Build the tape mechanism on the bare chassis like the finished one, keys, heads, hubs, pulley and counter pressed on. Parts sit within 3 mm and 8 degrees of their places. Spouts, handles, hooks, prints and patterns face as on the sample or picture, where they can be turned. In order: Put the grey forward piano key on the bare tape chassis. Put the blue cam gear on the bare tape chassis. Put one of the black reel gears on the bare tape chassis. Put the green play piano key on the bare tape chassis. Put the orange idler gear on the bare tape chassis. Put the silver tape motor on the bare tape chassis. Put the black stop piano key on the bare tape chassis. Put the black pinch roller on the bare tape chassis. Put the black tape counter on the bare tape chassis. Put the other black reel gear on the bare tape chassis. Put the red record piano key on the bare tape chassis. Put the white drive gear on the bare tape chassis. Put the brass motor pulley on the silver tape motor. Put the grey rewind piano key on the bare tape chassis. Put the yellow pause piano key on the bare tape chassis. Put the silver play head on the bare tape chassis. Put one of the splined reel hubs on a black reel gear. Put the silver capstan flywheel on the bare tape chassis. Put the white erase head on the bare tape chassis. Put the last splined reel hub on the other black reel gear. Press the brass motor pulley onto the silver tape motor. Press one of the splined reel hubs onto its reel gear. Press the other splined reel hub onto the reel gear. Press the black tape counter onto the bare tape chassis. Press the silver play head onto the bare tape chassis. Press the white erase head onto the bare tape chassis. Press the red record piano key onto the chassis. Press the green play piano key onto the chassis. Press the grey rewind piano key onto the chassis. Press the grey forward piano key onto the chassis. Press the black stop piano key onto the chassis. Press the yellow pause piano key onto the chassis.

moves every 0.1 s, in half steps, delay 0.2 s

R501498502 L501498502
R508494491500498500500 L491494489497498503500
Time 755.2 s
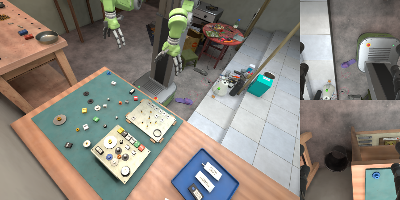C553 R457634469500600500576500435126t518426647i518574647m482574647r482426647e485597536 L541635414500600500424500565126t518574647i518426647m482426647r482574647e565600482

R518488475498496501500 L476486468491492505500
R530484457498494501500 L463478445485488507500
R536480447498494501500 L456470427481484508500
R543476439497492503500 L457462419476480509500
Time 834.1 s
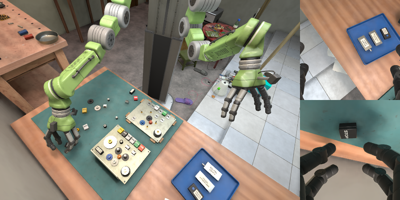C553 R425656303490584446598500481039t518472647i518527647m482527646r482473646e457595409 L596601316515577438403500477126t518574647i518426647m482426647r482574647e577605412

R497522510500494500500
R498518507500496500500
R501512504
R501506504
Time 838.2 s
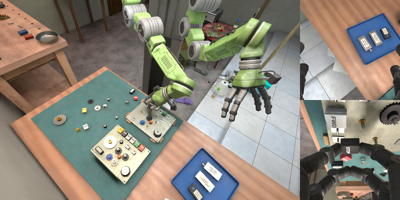C553 R518653363456584532441499419019t518483646i518518646m482505641r482495641e512581410 L596601316515577438403500477126t518574647i518426647m482426647r482574647e577605412

hold
R499498504
hold
R499500504
R500500506501498497500e499510503
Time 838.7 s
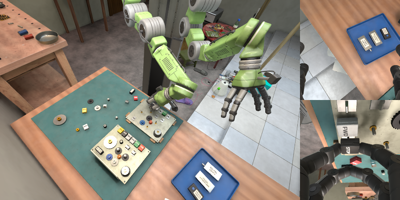C553 R519655364457584533438499422019t518483646i518518646m482505641r482495641e513581410 L596601316515577438403500477126t518574647i518426647m482426647r482574647e577605412

R498500507501496497500e498516507
R498502507e498516505
R499504504
R499506504
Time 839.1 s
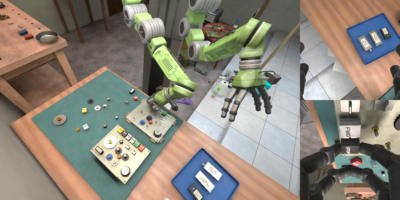C553 R519655364457584533439500420019t518483646i518518646m482505641r482495641e512584411 L596601316515577438403500477126t518574647i518426647m482426647r482574647e577605411

R499506503
R498514505
R496520506
R495518508
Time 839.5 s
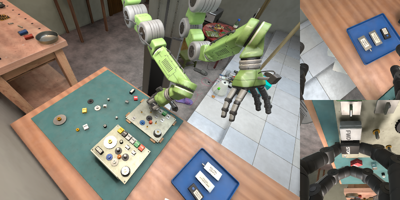C553 R520657364457584533439500420019t518483646i518518646m482505641r482495641e513585411 L596601316514577438403500477126t518574647i518426647m482426647r482574647e577605411

hold
R499506504
hold
hold
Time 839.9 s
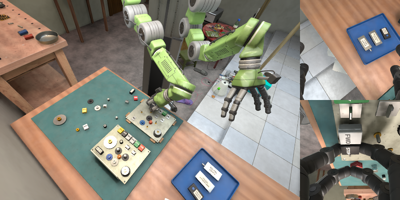C553 R519658365457584533439500420019t518483646i518518646m482505641r482495641e512586411 L596601316515577438403500477126t518574647i518426647m482426647r482574647e577605411

Rt500521490i500469485m500482490r500517490
Rt500507497i500489496m500494497r500506497
Rt500499500i500500501m500501500r500499500
Rt500499500i500501500
Rt500498500i500501500m500501500r500499500
Rt500498500i500501500m500501500r500498500
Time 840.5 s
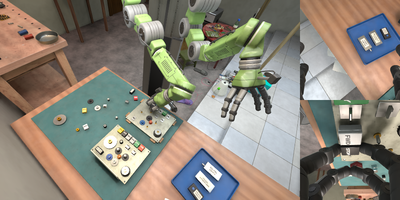C553 R519659364457584533439500420023t518481646i518521647m482507642r482493642e512586411 L596601316515577438403500477126t518574647i518426647m482426647r482574647e577605411

Rt500495500i500504500m500507501r500493501
Rt501496500i500506500m500511503r500488503
Ri500506501m500513504r500488504
Ri500506501m500510503r500490503
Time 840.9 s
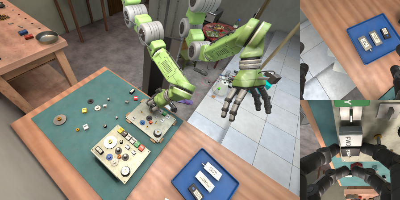C553 R519659365457584533439500420030t518477646i518522646m482513643r482487643e512586411 L596601316514577438403500477126t518574647i518426647m482426647r482574647e577605411

R497498503i500506501m500506502r500494502
R497484503m500504501r500496501
R489468500500498500500t500500501i500505501
R463464486497490499500i500499501
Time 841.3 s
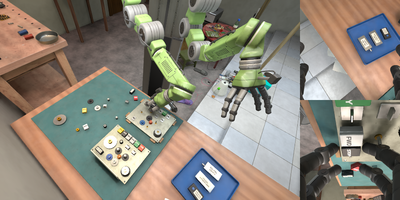C553 R519658365457584533439501420036t519476646i518528646m482523646r482477646e512586411 L596601316514577438403500477126t518574647i518426647m482426647r482574647e577605411

R432472469497484497500i500496500
R409486459496480495500i500495500
R402494452498478494500
R400502453498476494500
